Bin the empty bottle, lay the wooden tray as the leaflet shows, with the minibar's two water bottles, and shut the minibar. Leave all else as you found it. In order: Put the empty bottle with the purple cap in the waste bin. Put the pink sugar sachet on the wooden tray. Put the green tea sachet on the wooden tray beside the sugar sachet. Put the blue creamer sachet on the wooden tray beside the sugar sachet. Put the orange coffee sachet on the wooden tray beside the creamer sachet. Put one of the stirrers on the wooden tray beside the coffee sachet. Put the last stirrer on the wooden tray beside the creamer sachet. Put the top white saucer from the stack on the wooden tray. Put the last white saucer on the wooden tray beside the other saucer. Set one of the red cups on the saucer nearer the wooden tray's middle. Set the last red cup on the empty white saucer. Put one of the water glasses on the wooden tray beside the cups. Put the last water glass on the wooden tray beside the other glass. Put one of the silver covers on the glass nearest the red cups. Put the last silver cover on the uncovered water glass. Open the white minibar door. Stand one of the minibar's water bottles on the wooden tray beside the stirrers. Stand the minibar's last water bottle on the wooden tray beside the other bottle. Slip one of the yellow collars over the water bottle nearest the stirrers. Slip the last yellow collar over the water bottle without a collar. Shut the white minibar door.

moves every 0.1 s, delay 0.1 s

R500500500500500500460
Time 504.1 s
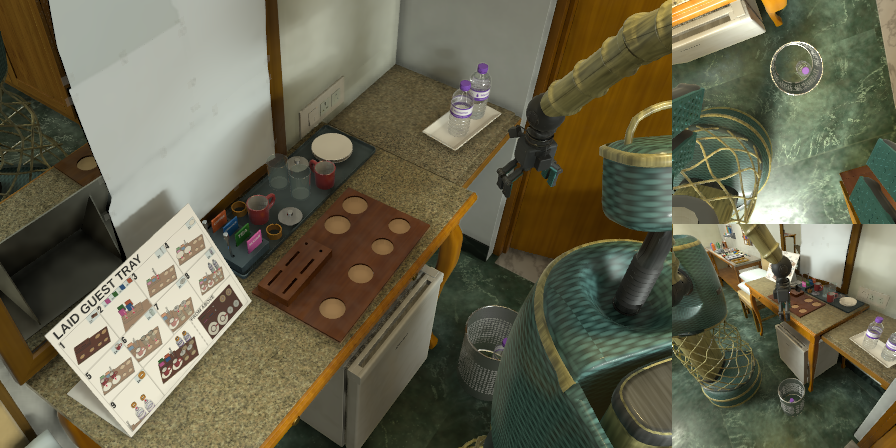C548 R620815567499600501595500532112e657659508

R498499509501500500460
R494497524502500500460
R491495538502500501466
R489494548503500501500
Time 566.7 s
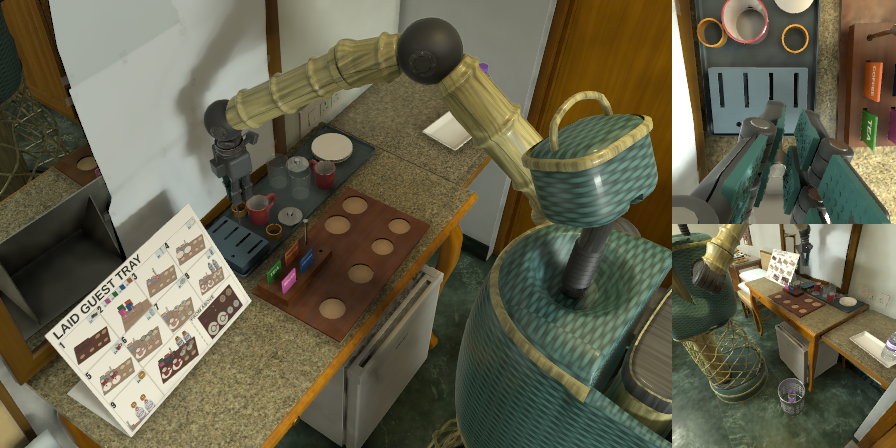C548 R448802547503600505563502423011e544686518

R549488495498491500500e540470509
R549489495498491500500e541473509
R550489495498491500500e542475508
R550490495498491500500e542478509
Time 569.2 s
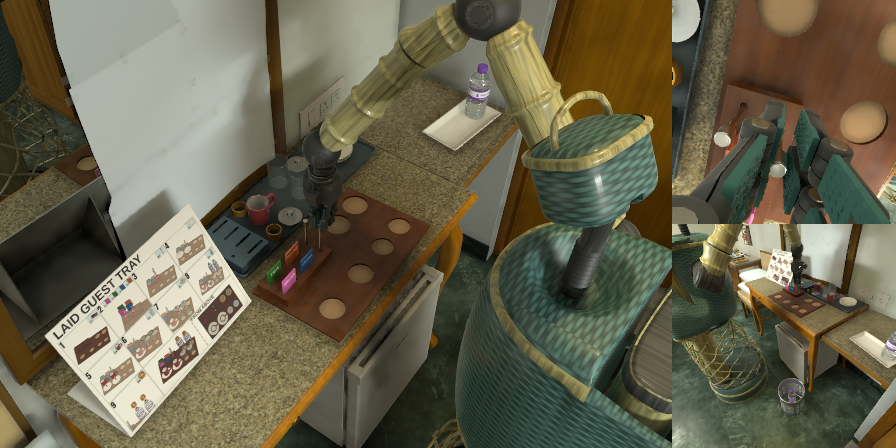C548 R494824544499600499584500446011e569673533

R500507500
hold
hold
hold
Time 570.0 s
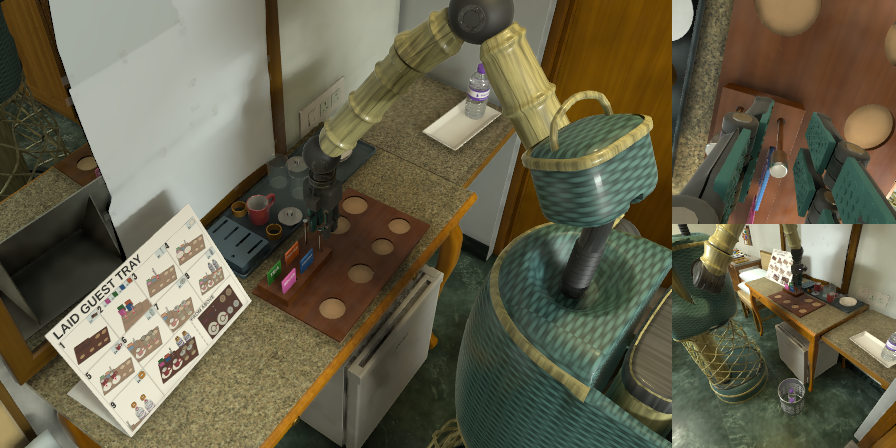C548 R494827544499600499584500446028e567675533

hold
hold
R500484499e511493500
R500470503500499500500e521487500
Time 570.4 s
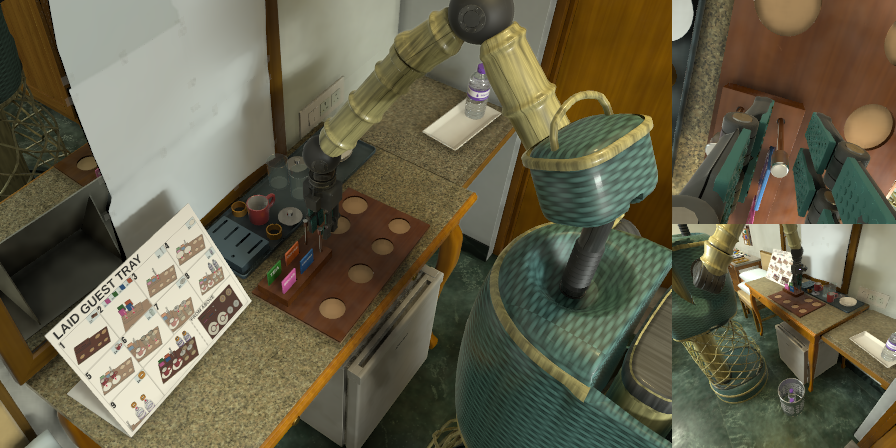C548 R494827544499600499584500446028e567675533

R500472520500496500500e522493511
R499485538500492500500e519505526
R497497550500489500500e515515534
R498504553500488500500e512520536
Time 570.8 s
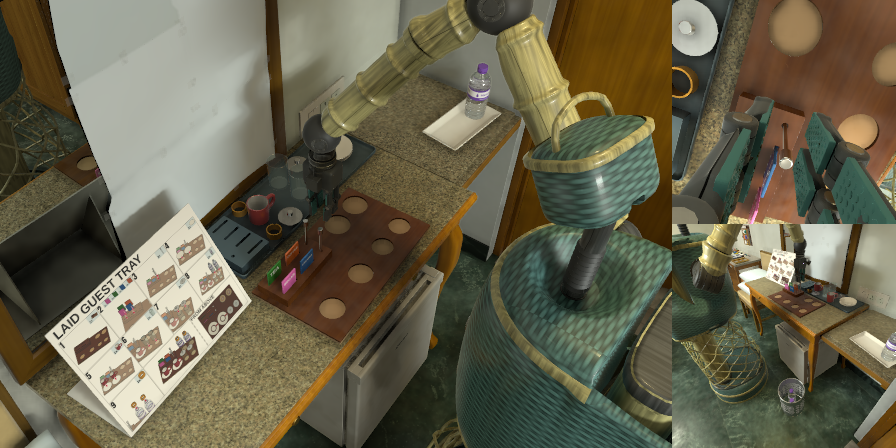C548 R494817553499600499587500451028e576673539

R498506553500488500500e510523536
R498507553501488500500e509525535
R497509554501488500500
R498508554501488500500
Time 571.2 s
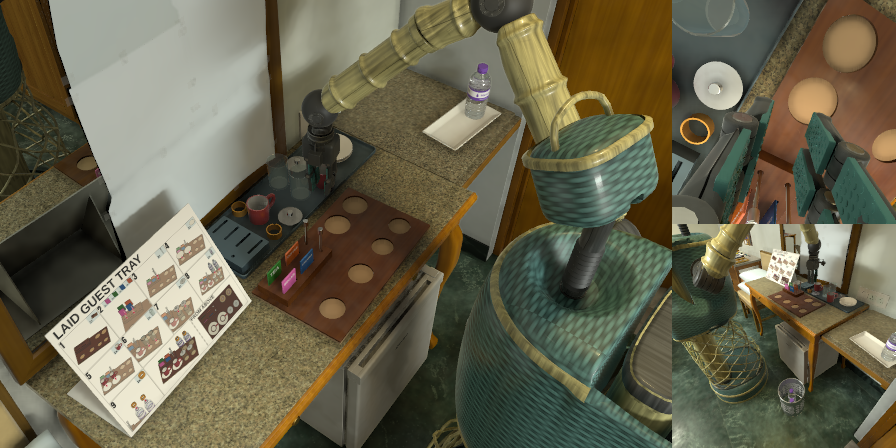C548 R493819576500600499595500468028e581683555

R498508553501488500500
R497509552500488501500
R497511552500488501500e505531527
R498512553501489500500e503533525
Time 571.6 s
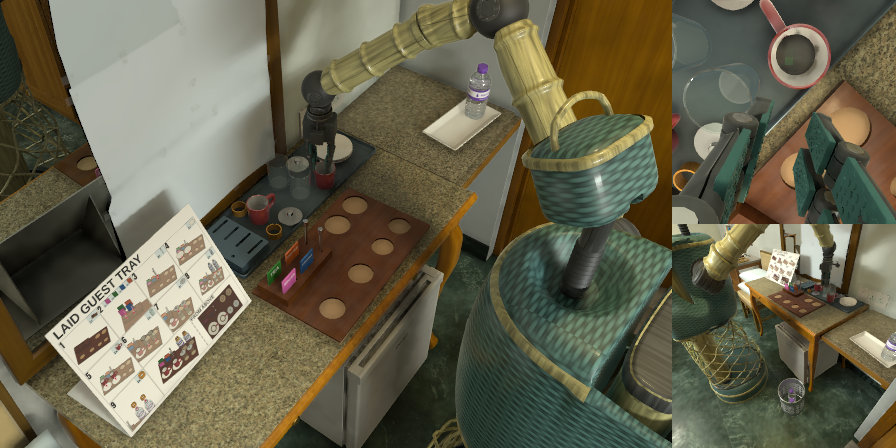C548 R492823600500600499599500486028e584695568

R498514552501489500500e501534523
R497515550501488501500e498535521
R497517550501489501500e496536518
R497518548501489500500e493538516
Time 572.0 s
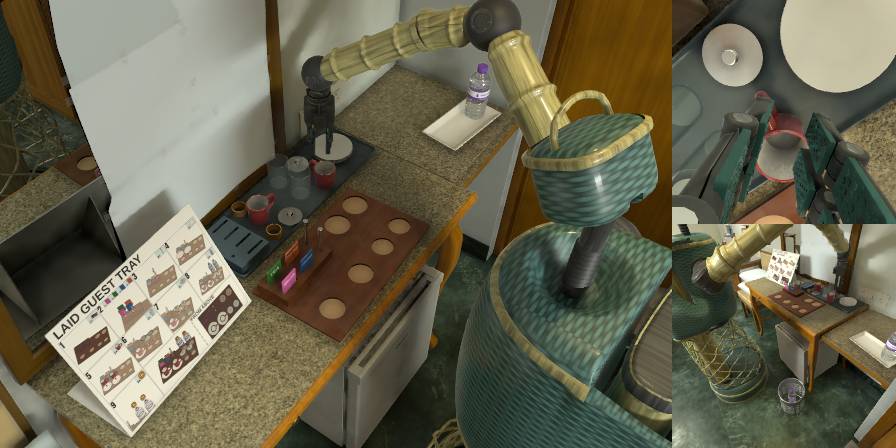C548 R491829624500600499600500504028e584711579

R498516538501491500500
R498511526501494501500
R498504512
hold
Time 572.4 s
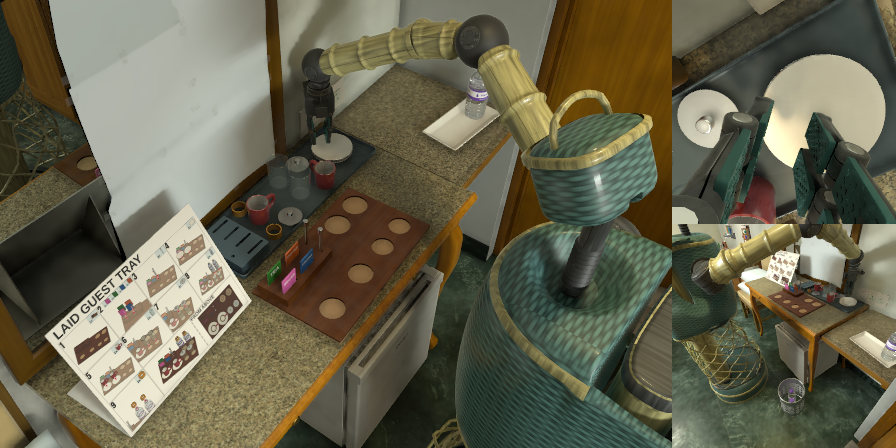C548 R491836641500600499599500517028e582725584

hold
hold
R500500499
hold
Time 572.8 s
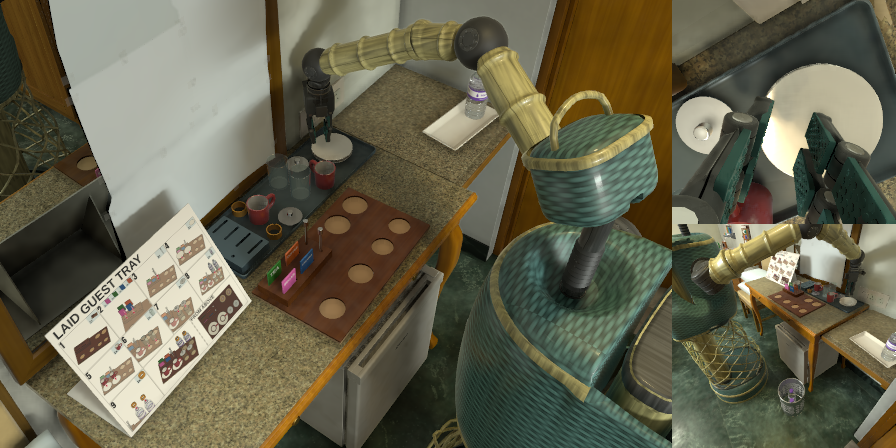C548 R490836642500600500598500517028e582725585

R499499499
hold
R499500499
hold
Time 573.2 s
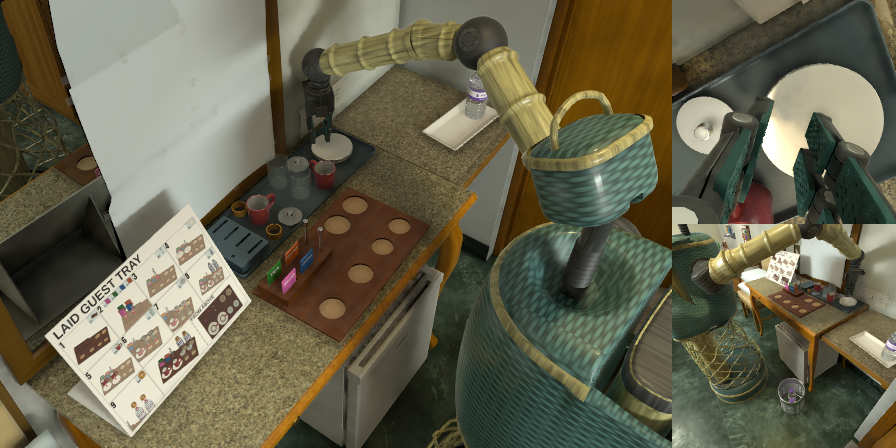C548 R490836642500600500598500517028e581725584

hold
hold
R495509498
R490519498
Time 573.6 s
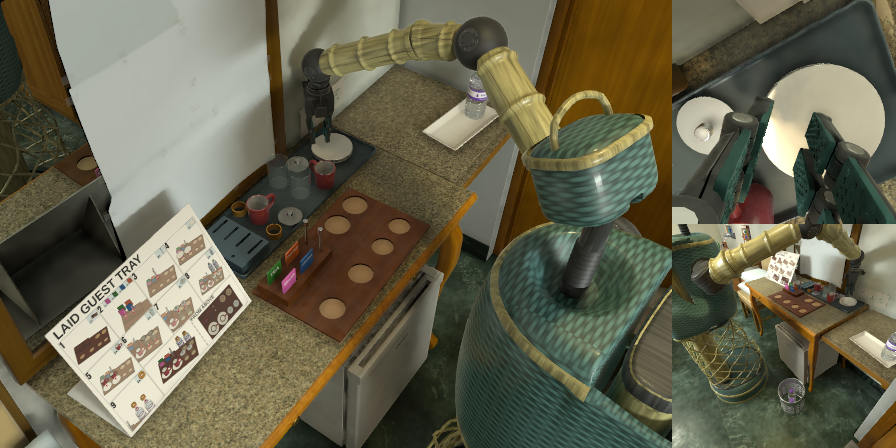C548 R490837642499600500599501517028e581725584

R490523498
R494518500
R500512500
R504508500
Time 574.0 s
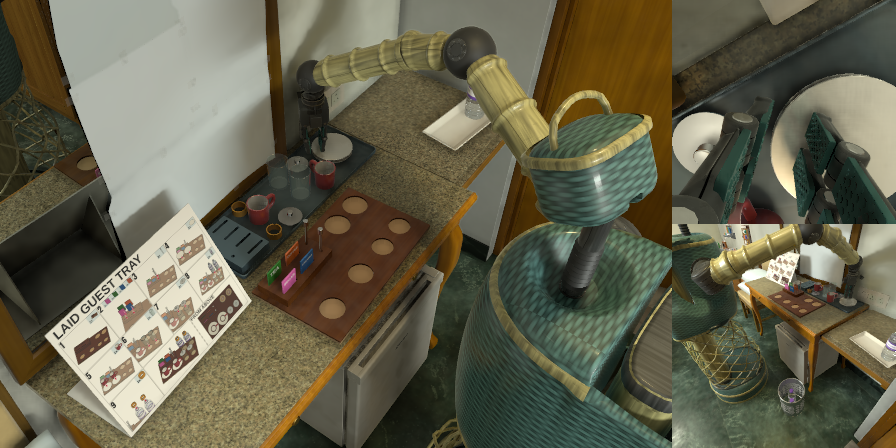C548 R487846642500600500598500517028e576731584

R507504500
R509501501
R509501501
R508501501
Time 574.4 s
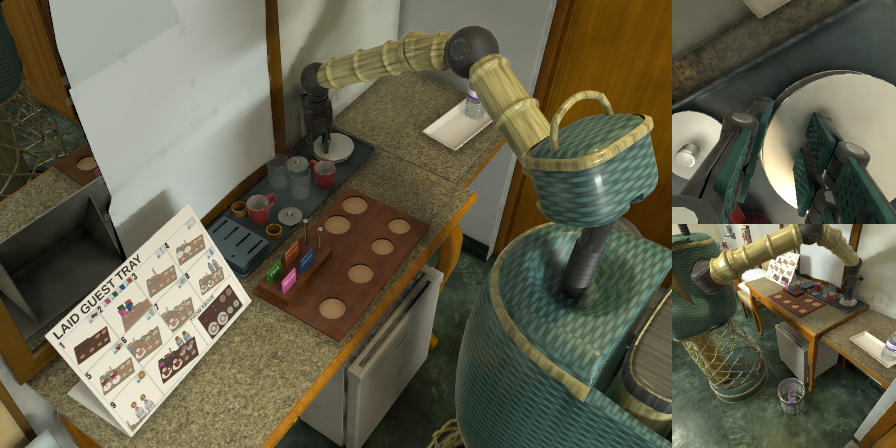C548 R490847642500600500598500517028e578731585

R505501501
hold
hold
R502486499500500501500e509493502
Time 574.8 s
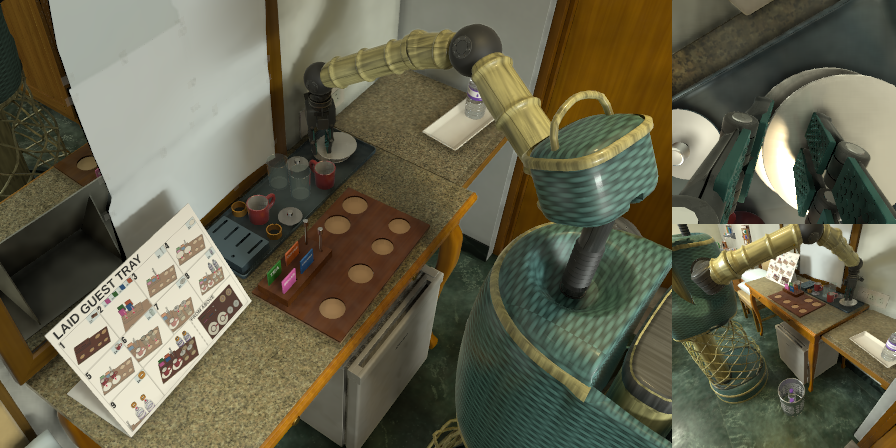C548 R491847642500600500598500517028e579731585

R504474500500500503492
R513478502498500510494
R523491503497500516500
R528498505497500518500
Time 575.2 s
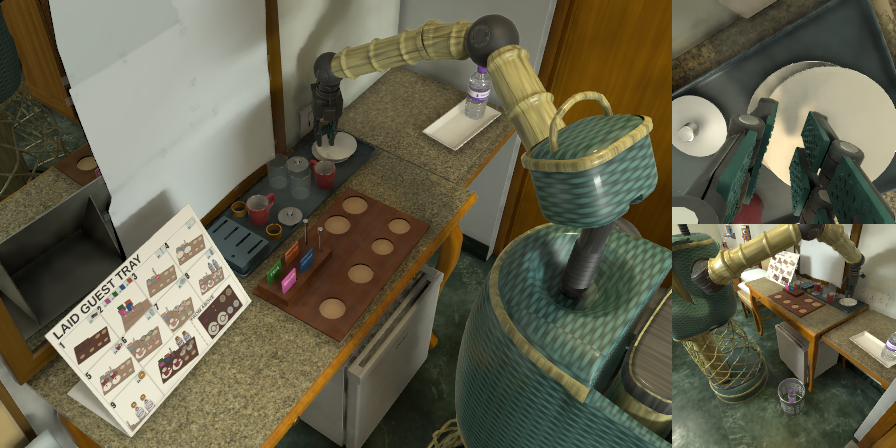C548 R495839643490599499598510517022e588726587

R528498505496500519500
R526497503496500519500
R527498503497500519500
R527498504497500519500e570529513
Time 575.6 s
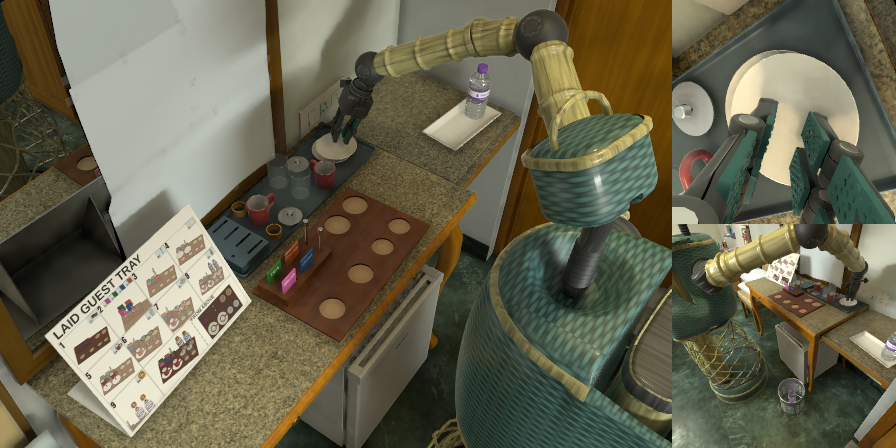C548 R507839645462592494591538516022e617727595

R527499504496500519500
R527498504496500519500
R525498504497499518500
R519503503497500513500
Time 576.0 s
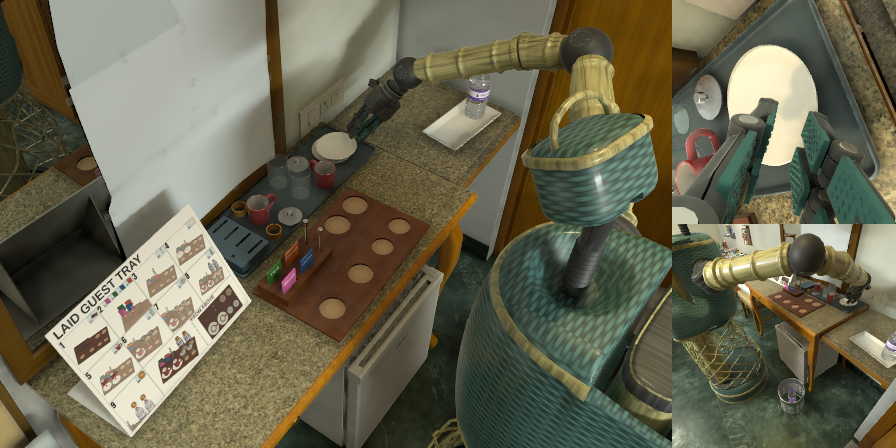C548 R519838647438578490577563514022e647741600

R513509502498500508500
R505507500
R501502499500500501500
hold
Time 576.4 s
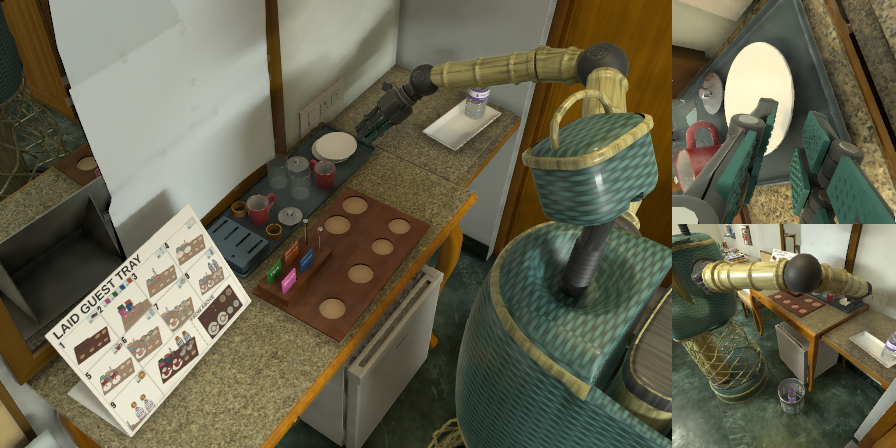C548 R524841648431571488570571513022e659751600

hold
R494508499500500500494
R490516498
R489514498
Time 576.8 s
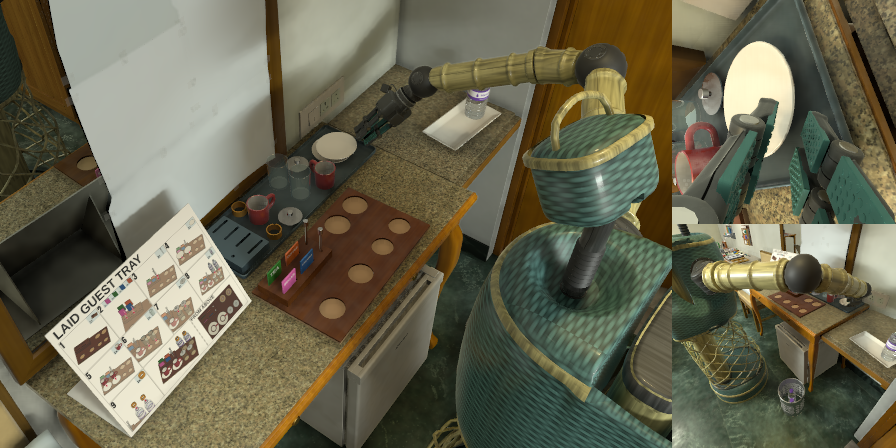C548 R523843648430571488570571512017e658752600

R492509497
R494505497
R494504498
R495502499
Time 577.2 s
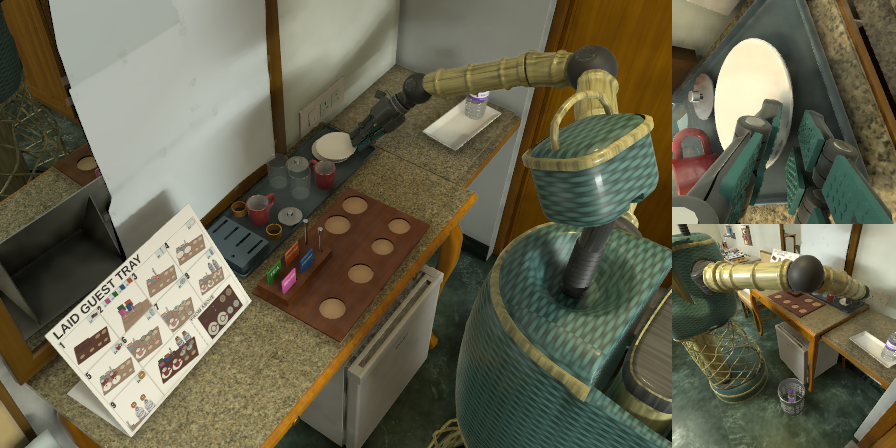C548 R519847647430571488570571513016e653753601

hold
hold
R500499500500500500484
hold
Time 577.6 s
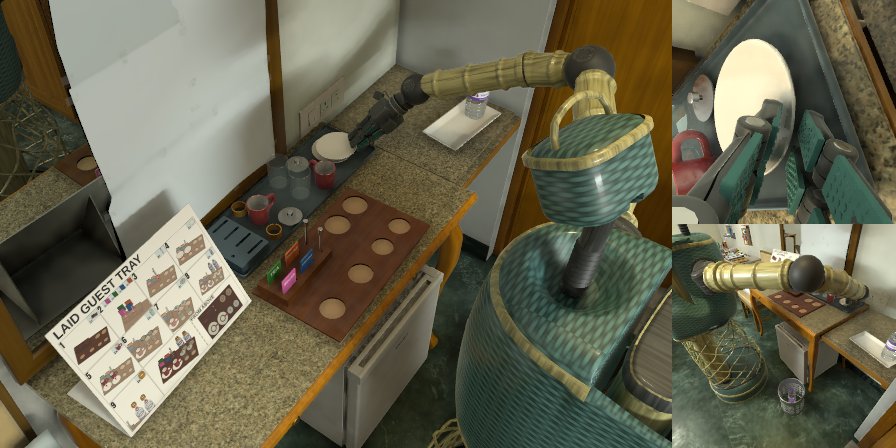C548 R518848647430571488570571513016e652754601

hold
hold
hold
hold
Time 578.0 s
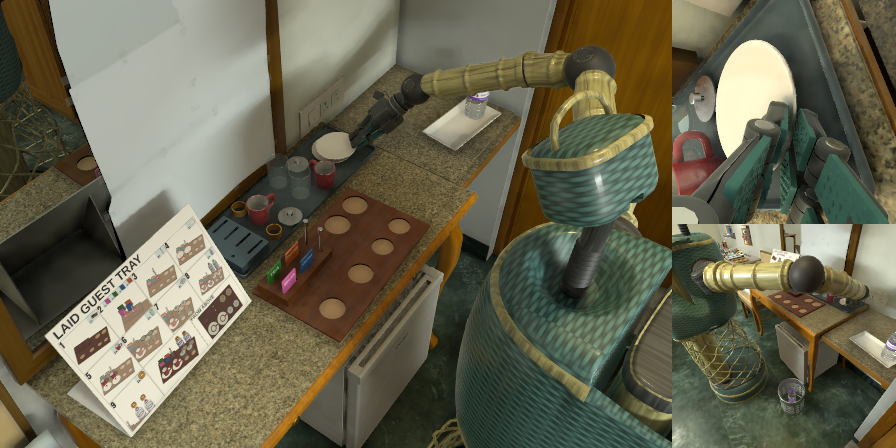C548 R518847647430570488569571512007e652754601

R499493499500500501500
R498487499499500504500
R498486499499500506500
R498488499499500508500
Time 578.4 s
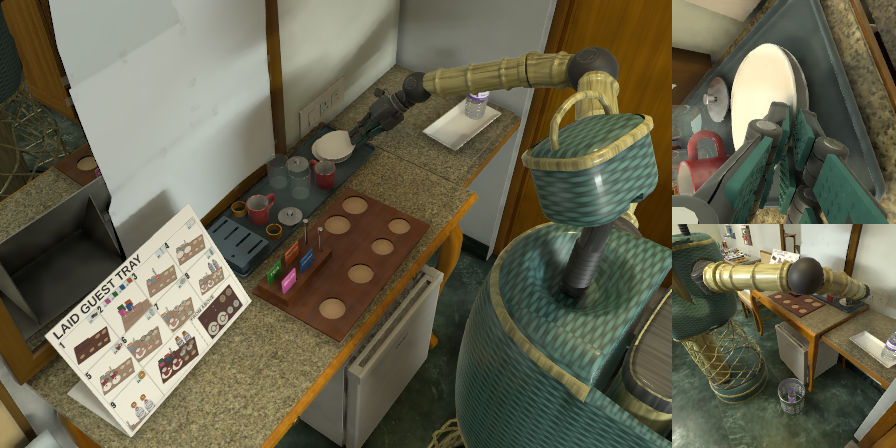C548 R518844647427567487566574512005e654755601

R498488499498500509500
R498487499498500510500
R499483499498500512500
R500479495498499513500
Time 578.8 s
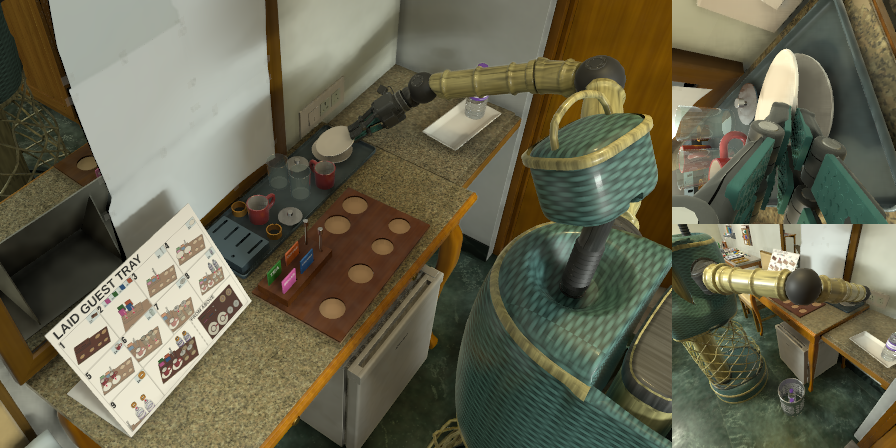C548 R517838647418555485555583510004e660760600

R500476481498497510500
R498475464499494506500
R496475454499492503500e514498496
R496477450499491501500
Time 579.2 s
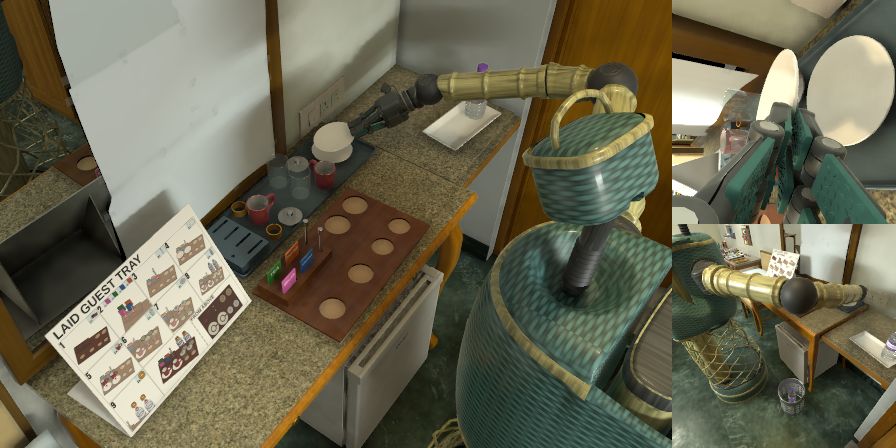C548 R517829636413545479543590511003e668764599

R496480448499490501500
R496484448499490502500
R497488449499490502500
R497491448498490501500
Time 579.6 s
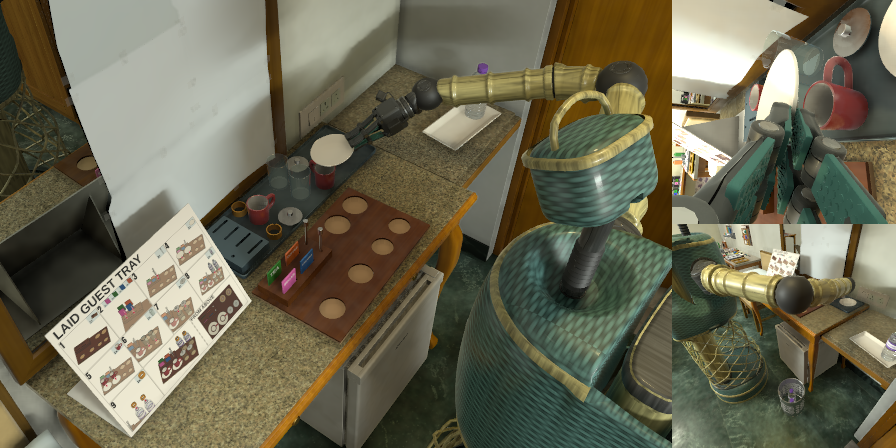C548 R515821614416543467540590515003e672762597

R496492446498490501500
R496491446499490501500e500500500
R497491447499490501500e497503501
R497492448499490502500e497500501
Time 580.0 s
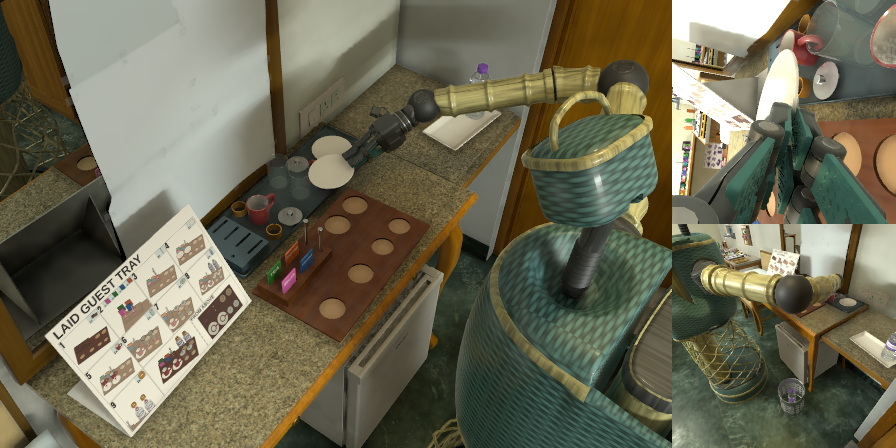C548 R513817591421541454536591520003e673761597

R497493446499490502500e493498502
R497493447499490501500e490499503
R496494447499490501500
R496497447499490501500
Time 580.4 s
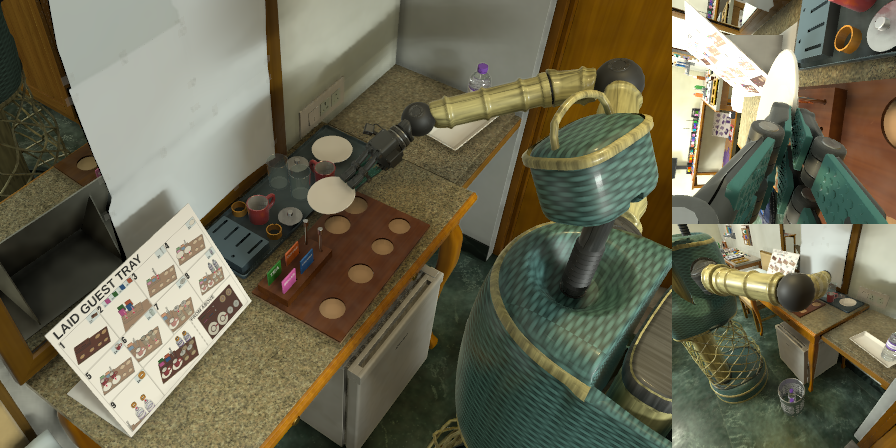C548 R512814568428539443531592523003e670760598

R497500447499490502500
R497502447498490502500
R497509449498491501500
R497517452499491501500
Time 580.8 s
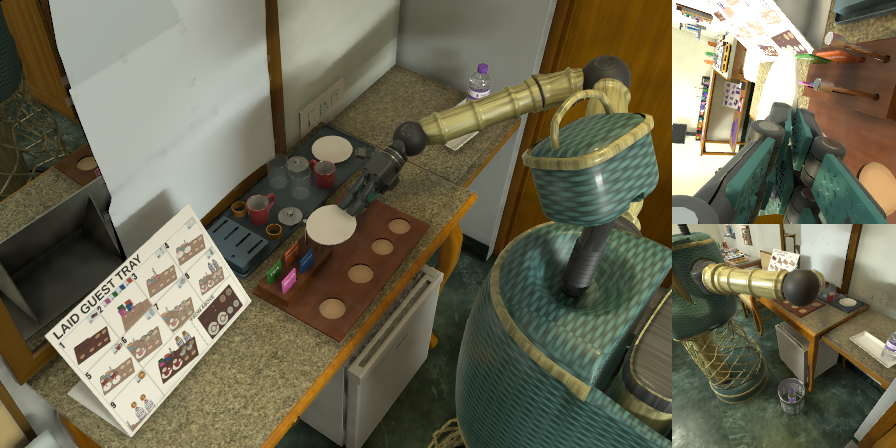C548 R511815544436536432525593526003e663760600

R497527457499492501500
R498535462499493501500e473524505
R498538466499494501500
R499537468499494501500
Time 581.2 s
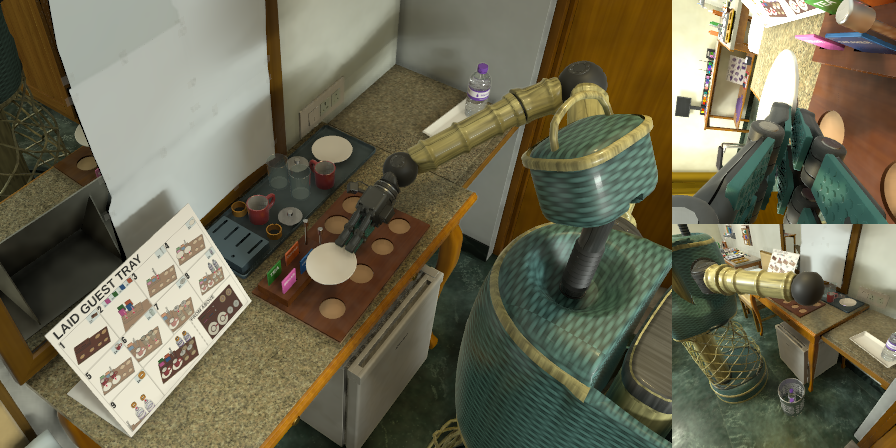C548 R510828526445535424521594528003e651766602

R499529474500496501500
R499521481500497501500
R500510491
hold
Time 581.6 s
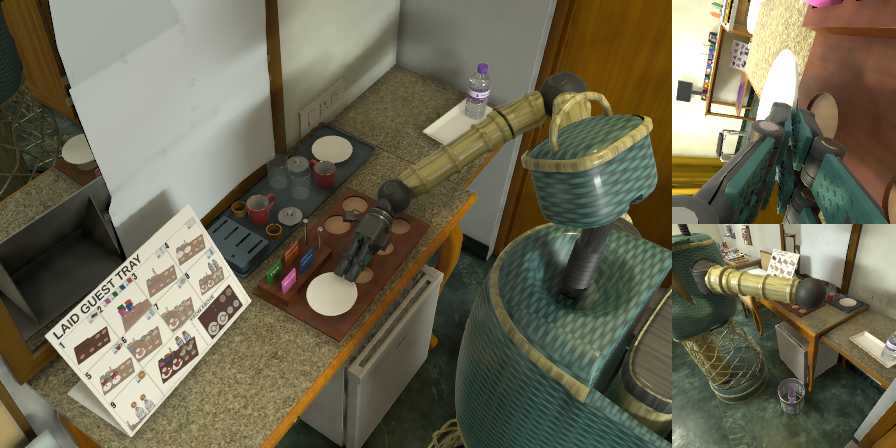C548 R509840516449534421518594528003e642774603

hold
hold
R500510501
R500520502
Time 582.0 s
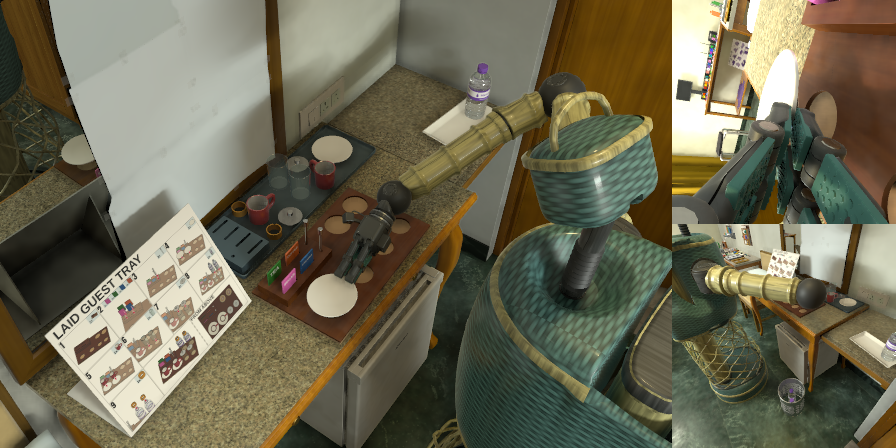C548 R509840516449534421518594529003e641775603

R500519502
R500514501
R500510500
R499508500
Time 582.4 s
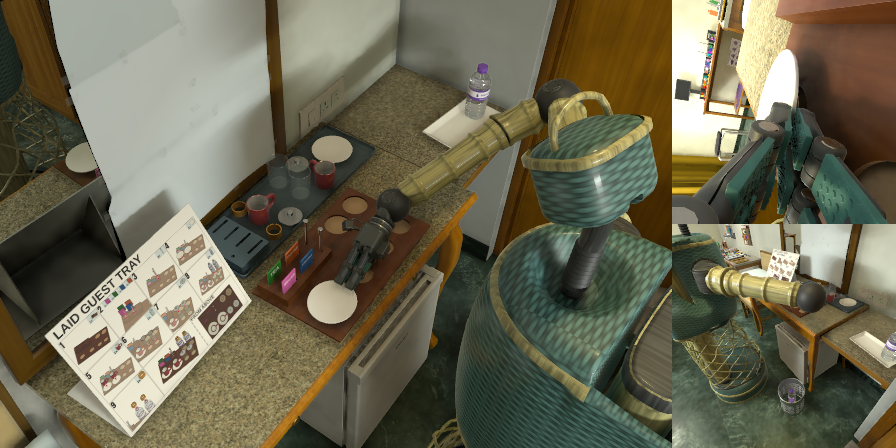C548 R509848516449534421518594528003e640779603

R499505499
R499503498500500500510
R499500498500500500507
R499498498
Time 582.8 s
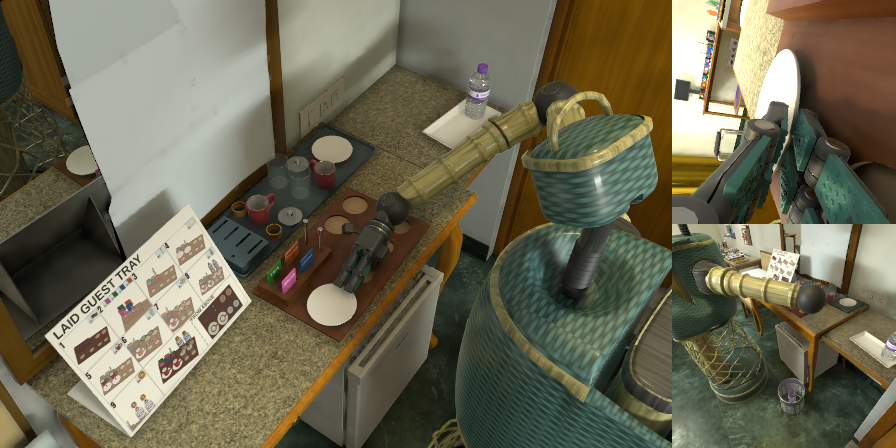C548 R509850516449533421518594528014e639781603

R499499498
hold
hold
hold
R503499505
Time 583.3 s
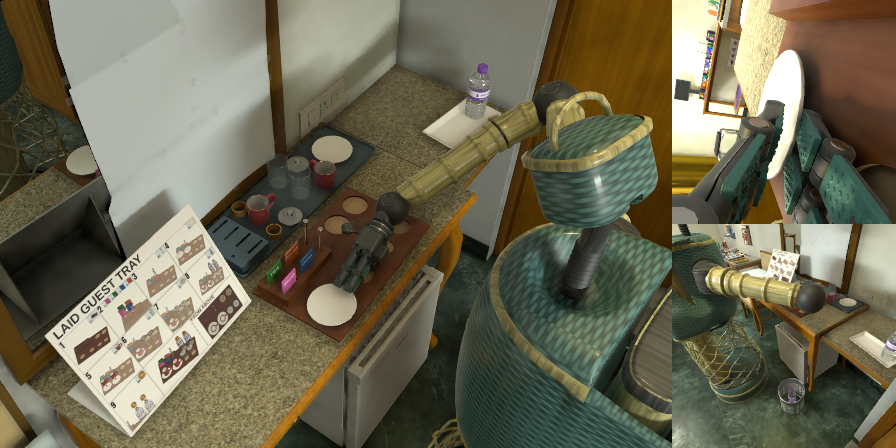C548 R509850516449534421518594528013e639781603

R506498510
R508495513
R509490516500501499509
R507483524501504498500
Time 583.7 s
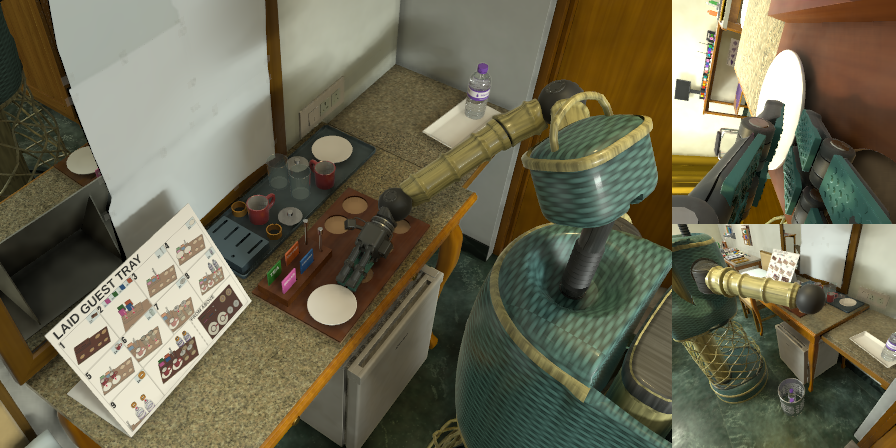C548 R511849520449534421518594528013e643779603

R504479535502507497500e524482497
R503481545503509496500e526480497
R503487551503511495500e527482496
R503493553503512495500
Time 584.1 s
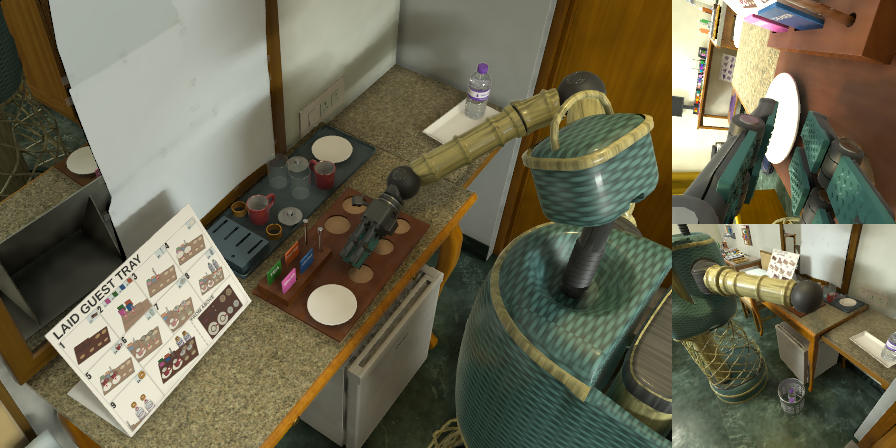C548 R513841535443538427525593529022e654771602

R503497553503512495500
R503500554503512495500
R503501554503512495500
R503502553503512494500
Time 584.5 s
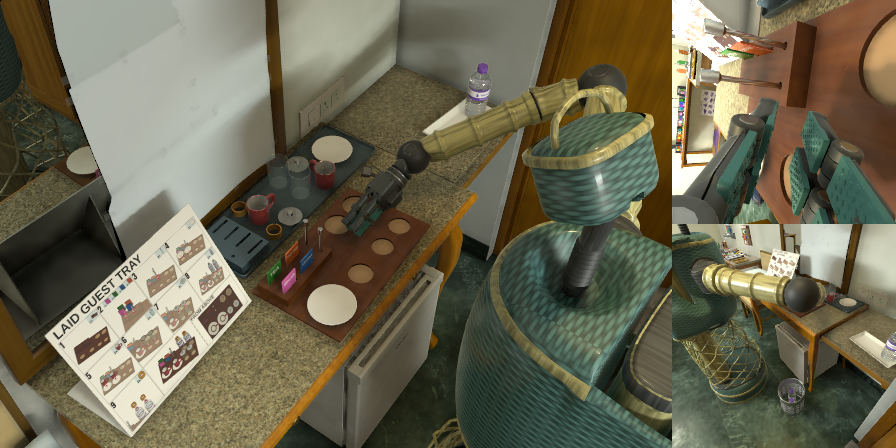C548 R515839559434545440537589527022e663766600

R503502554503512494500
R503502554504512495500
R503503553504512495500e504492498
R503502553503513494500
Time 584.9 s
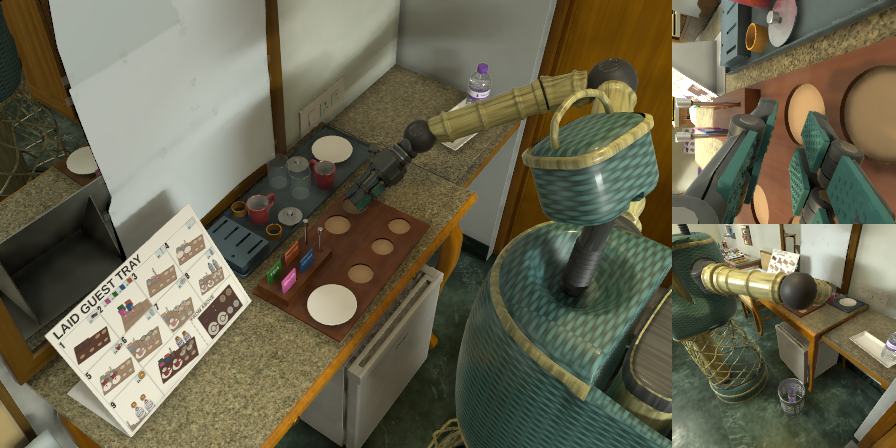C548 R517840583428553455548585523022e667760599

R503502554503513494500
R503501553504512495500
R504502554504512495500
R504502554504512494500
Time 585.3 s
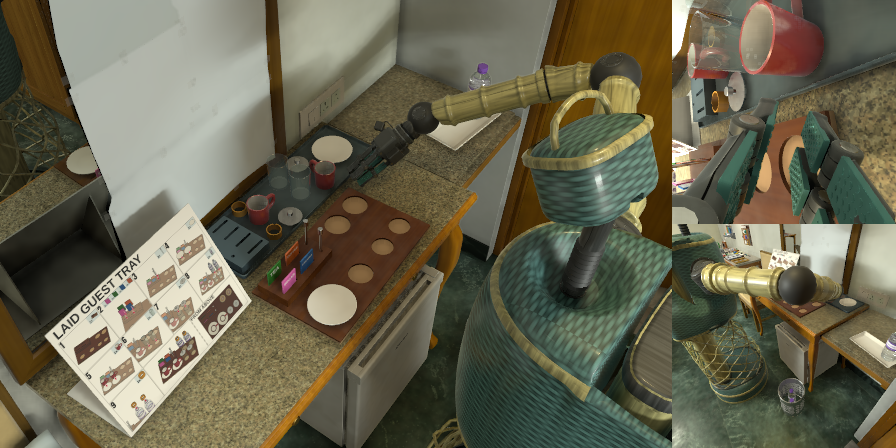C548 R518841607426560471558580516022e667756598

R503503554503513494500e489487501
R503504552503512495500
R503504551504512495500
R503504542503510495500
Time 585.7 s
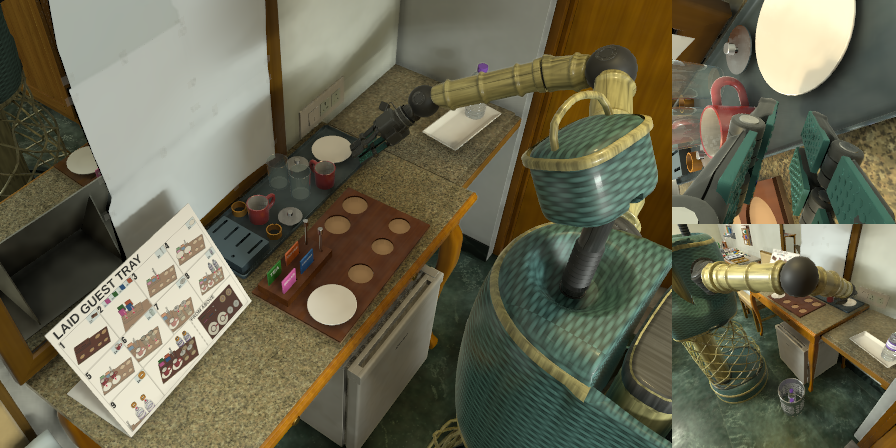C548 R520842631427567487566574508022e663751599

R501504527502506497500
R500502513502504498500
R500501504
hold
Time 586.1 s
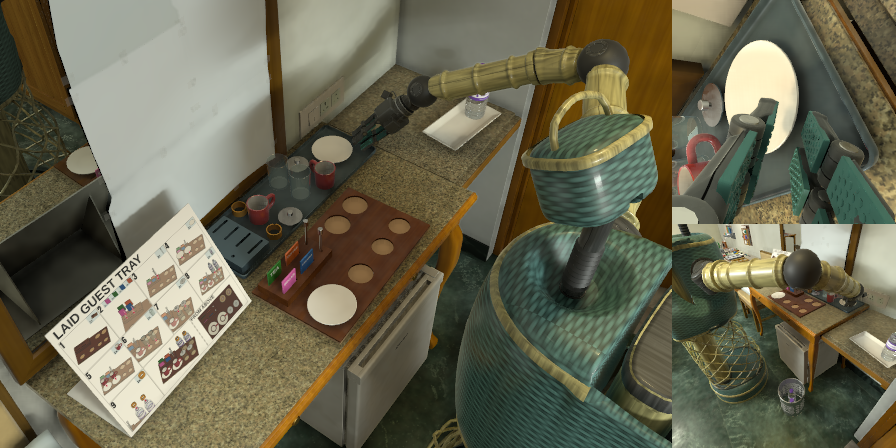C548 R521844645429571497570571503022e658748599

hold
R493508498500500500494
R488516498
R488515499
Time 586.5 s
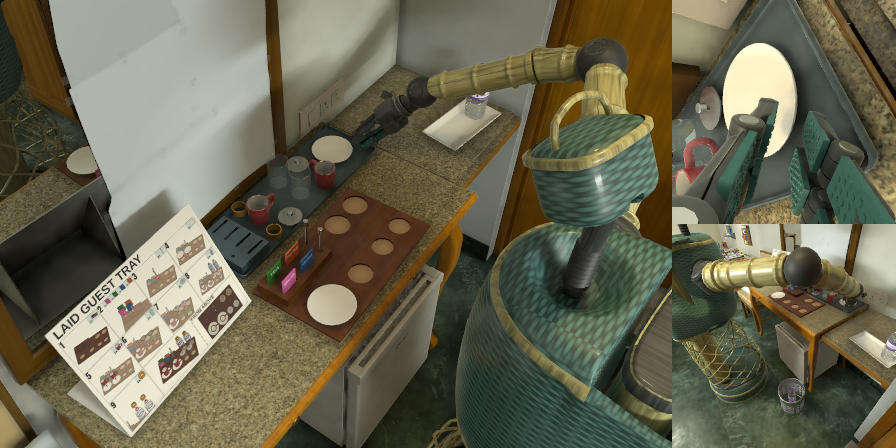C548 R520845645429571498571571503021e656748600

R492509499
R493505499
R493504499
R495503499
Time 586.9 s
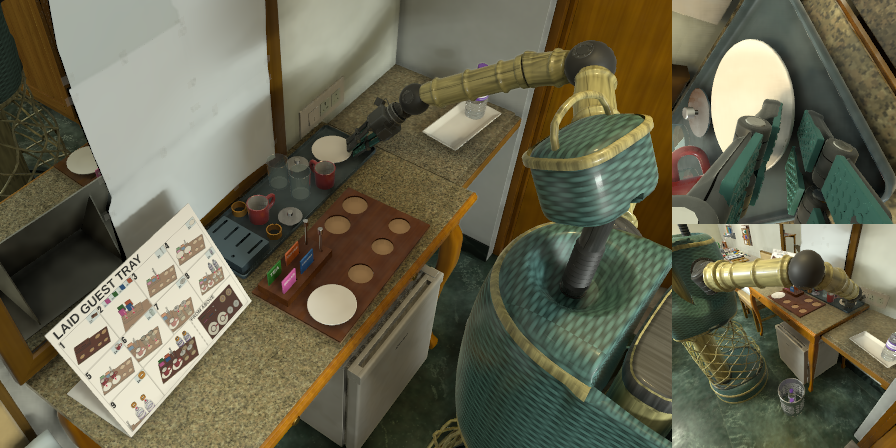C548 R516850645429571498571571503016e651751601

hold
hold
R500500499500500500484
hold
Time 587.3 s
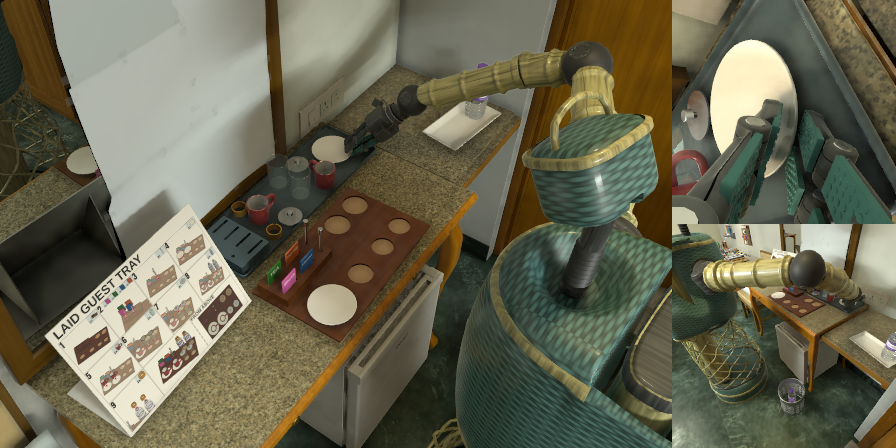C548 R515851644429571498571571503016e650751601

hold
hold
hold
hold
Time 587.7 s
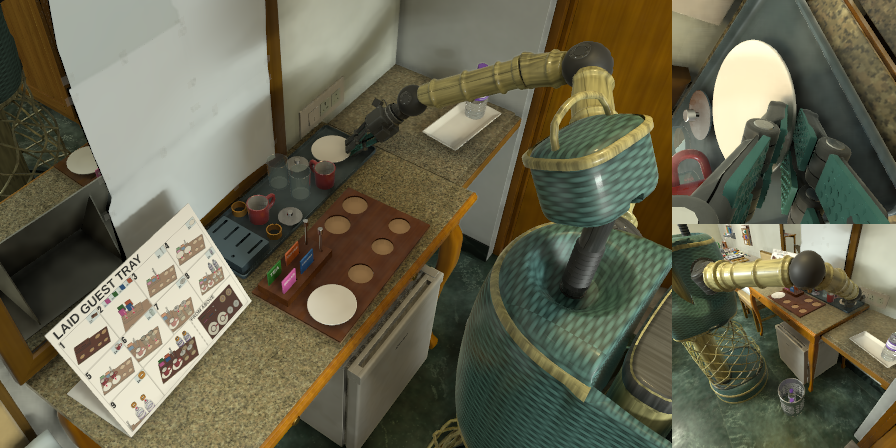C548 R515851644429570498570571503008e650751601

R499493499500499501500
R498486499500499504500
R497486499500500506500
R498488499499500508500
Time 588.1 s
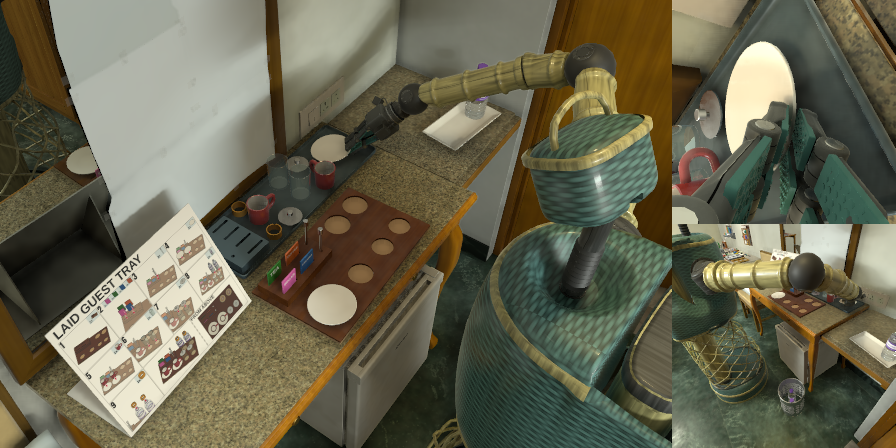C548 R514848644426568497567574503006e653753601

R498489500499500509500
R499488500500500510500
R499482499500500512500
R500478496500499513500
